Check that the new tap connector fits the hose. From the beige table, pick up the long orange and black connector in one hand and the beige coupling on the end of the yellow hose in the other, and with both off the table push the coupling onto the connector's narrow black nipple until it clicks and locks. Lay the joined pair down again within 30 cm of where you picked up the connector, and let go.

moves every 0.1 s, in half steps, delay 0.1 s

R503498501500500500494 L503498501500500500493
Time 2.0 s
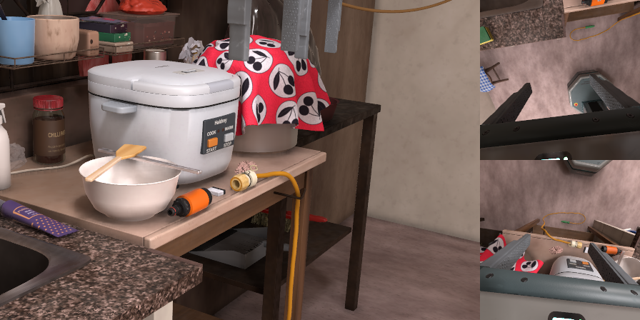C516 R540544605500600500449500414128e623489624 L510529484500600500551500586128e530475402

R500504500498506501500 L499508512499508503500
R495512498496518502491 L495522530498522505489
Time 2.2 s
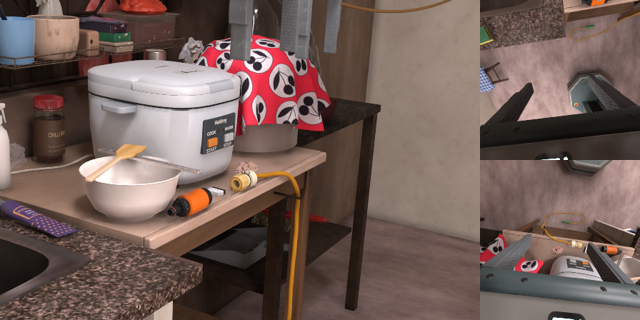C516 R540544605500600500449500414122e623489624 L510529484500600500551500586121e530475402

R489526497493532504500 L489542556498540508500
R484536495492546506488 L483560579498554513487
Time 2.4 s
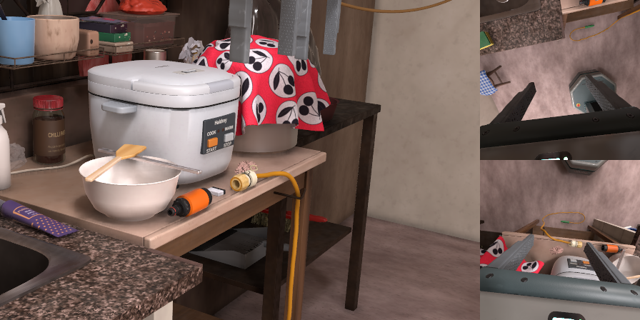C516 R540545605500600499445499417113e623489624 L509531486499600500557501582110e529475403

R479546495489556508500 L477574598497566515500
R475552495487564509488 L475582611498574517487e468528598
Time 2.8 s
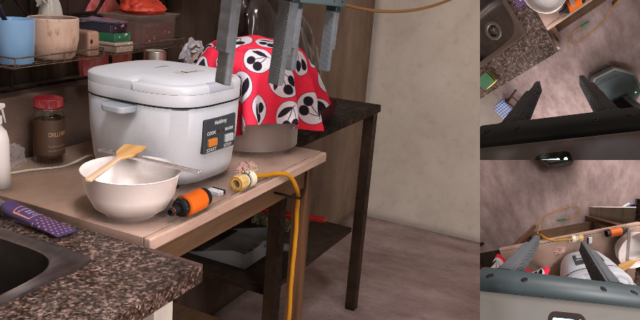C516 R536552604494600494422492438089e623494625 L505543502491600499582508556084e524479416

R472558494487572509500 L474590618497582520500e477544603
R470558495485572510488 L472590619497582520490e481550601
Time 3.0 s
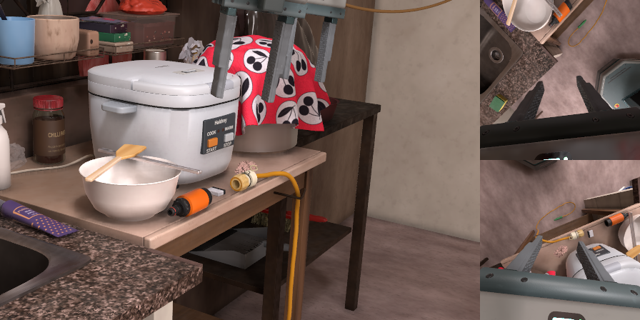C516 R533558604491599491411488456077e623497626 L503551512486599500593513536072e522481424

R470558495485572510500 L472588619499578519500e485552596
R469560494485574510491 L474588618498574517489e490554596
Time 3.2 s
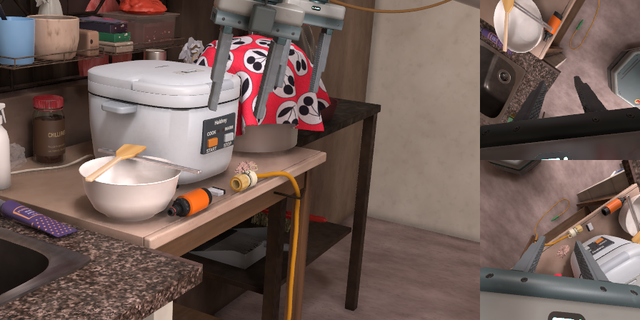C516 R530562604486599490404484476065e623500627 L500558521481598503597518513062e520485432

R468562494485572510500 L474586613499568516500
R465568494485570510491e496538500 L476588608499560514500
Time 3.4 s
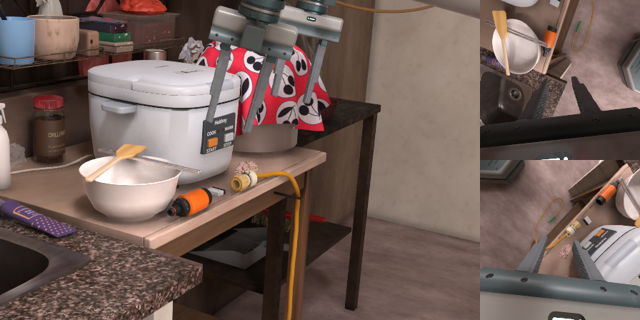C516 R528568603482598489402481497056e624503628 L498566531478597506597522493051e519489440

R464574496487566509500 L476586603499552512500
R461582496489564508500 L475586599499544512500
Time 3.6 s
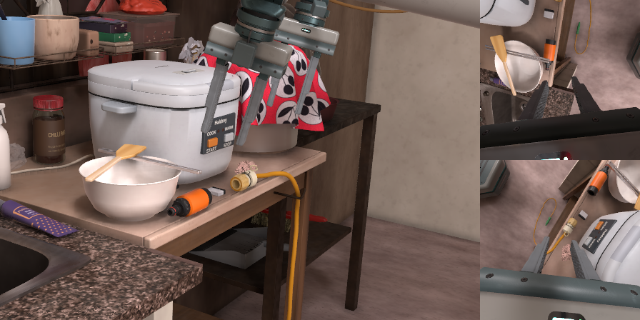C516 R525573603477597489404479517047e624506628 L496573540476597509594525476051e519493447

R461580496490556507500 L478580591500536509500
R466574495490548507500 L480570578500530509500
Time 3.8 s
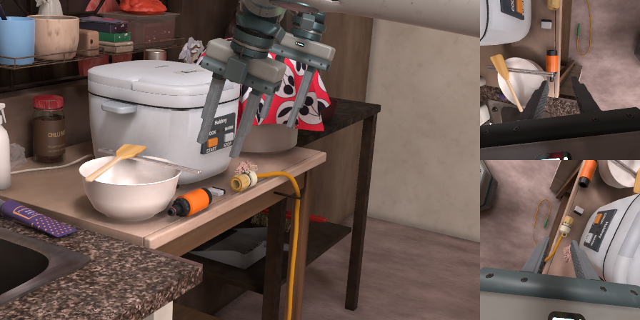C516 R521580603473596490409478535047e623509628 L494580548475596512589528464051e519498455

R473558496492536506500 L485554562501524506500
R482542496495526503500 L488538542501518506500
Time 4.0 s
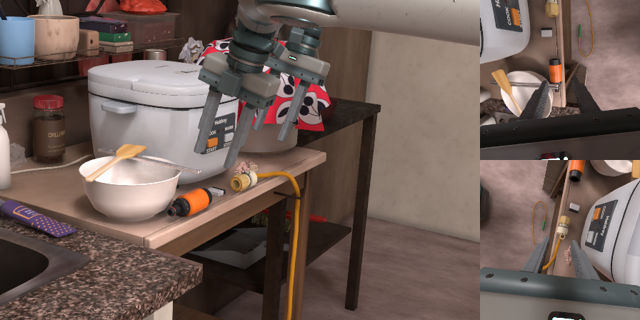C516 R518587602470595491415478547047e622513627 L492586555474596513585529457051e520503461

R489524497 L493522526
R495512496498506501500
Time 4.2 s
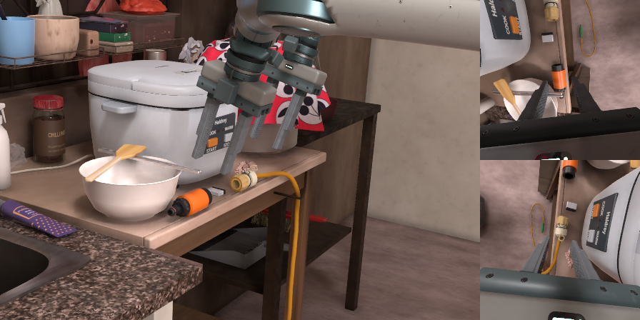C516 R517590602469595492419478554047e621516626 L491590558474595515583530453051e520506465

hold
hold
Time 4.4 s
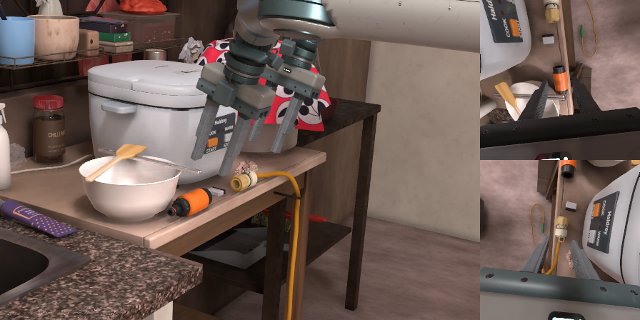C516 R516591602469595492419478555047e620517625 L491590559473595515582531452051e521507466

hold
hold
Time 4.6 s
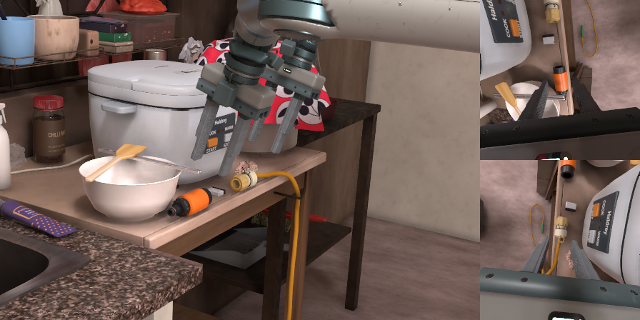C516 R516591602468595492420478555047e621517626 L491590559473595516582531452051e521507466

hold
R502496499
R504494498 L503496496
hold
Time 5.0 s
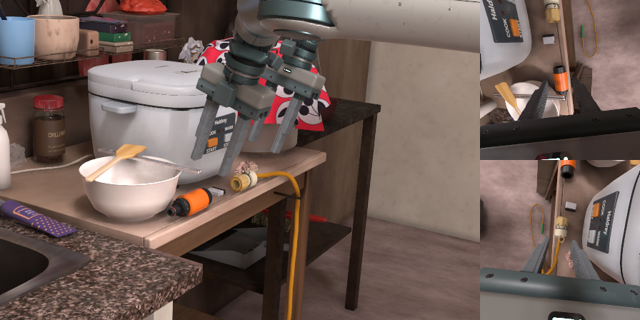C516 R516591602468595492419478555047e621517626 L491590559473595516582531452051e521507466

R503496496
hold
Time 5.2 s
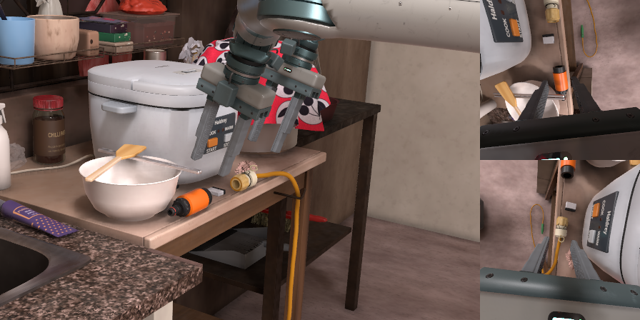C516 R516591602468595492420478555047e621517626 L491590559473595516582531452051e521507466

hold
R494520497 L494520501e504510512
R486542494e476520481 L488542504500502500500
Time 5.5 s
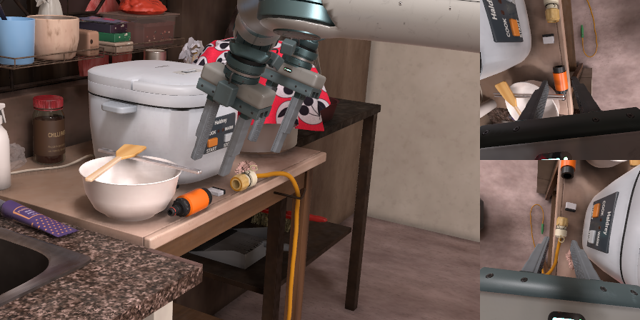C516 R516591602468595492420478555047e621517626 L491590559473595516582531452051e521507466

R477566492e466538470 L481566508
R473574492e464544467 L478576509
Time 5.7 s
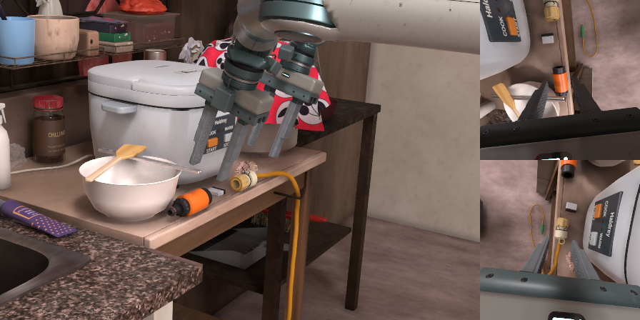C516 R515595601469595492419478555047e620519625 L490594560473595516582531452051e521508467

R474574489e466548466 L479574511
R477566492 L482566509
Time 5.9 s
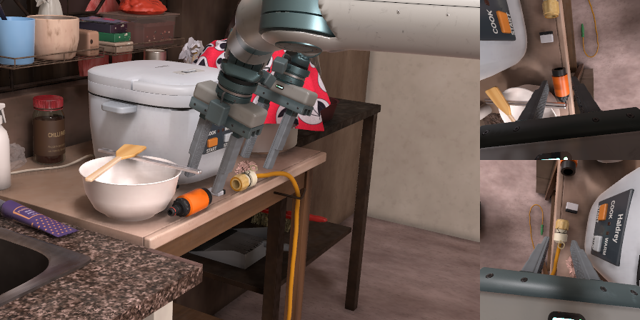C516 R512601601469595492419478555047e617522622 L488601561474595516582531451051e521511469

R483548493 L488548507
R491530496 L493532504
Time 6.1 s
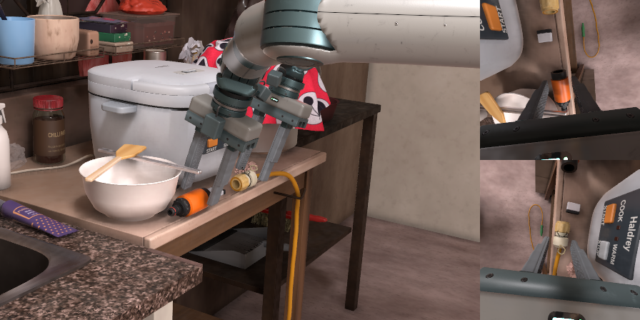C516 R510607600469595492419478555047e615525620 L486606561474595515582530451051e522516471

R496516497
L500506500
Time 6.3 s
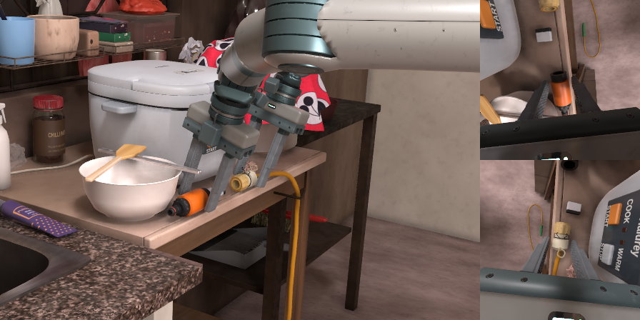C516 R510610600469595492419478555047e614527619 L485609562474595516582531451051e523518472

hold
hold
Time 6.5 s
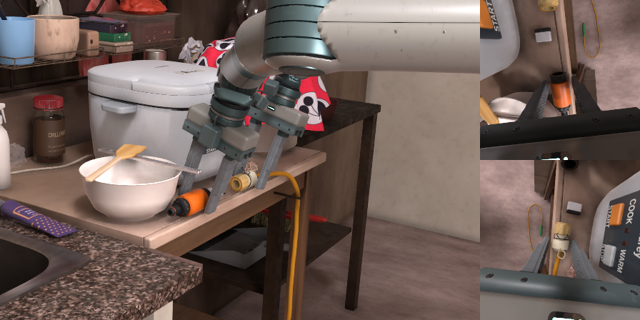C516 R509610600469595492419478555047e613528618 L485610562473595516582531451051e523519472

hold
R502498499500498500460 L502498499500500500460
R502498499500498500460 L502498499500500500460
